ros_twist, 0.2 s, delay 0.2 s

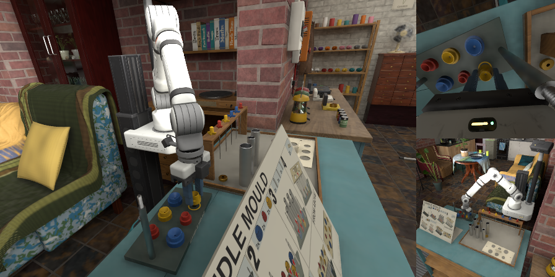R 434 -439 49, 0 0 -100, 19 98 0, 34. Base. Camera 667 -841 416, -38 84 -39, 92 40 -5

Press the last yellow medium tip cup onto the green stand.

twist: {linear: {x: -0.002, y: -0.002, z: -0.044}, angular: {x: 0.00, y: 0.00, z: 0.00}}
gripper: {position: 0.000}
cmd_vel: {linear: {x: 0.000, y: 0.000}, angular: {z: 0.00}}
